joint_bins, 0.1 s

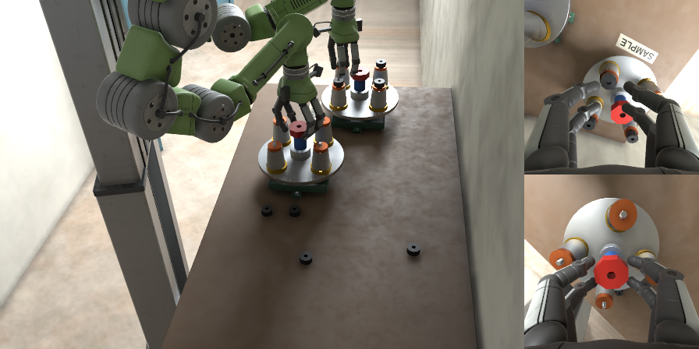R joints -48 -44 87 61 132 131 -134, 303 48 147, 0 0 -100, 70 -71 0, 45, tips 18 -31 147, 18 30 146, -18 31 146, -18 -30 146. L joints 10 -27 79 60 122 144 31, 450 263 178, 0 0 -100, -14 99 0, 33, tips 19 24 146, 18 -25 146, -18 -25 147, -18 24 146. Torso joints 834. Base. Camera 200 -1133 960, 0 78 -63, 99 -7 -8

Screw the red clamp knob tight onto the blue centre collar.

128 128 128 128 128 128 128 77 128 130 128 128 126 128 128 126 128 128 130 128 128 128 128 128 128 128 128 66 128 128 128 128 128 128 128 128 128 128 128 128 128 128 128 128
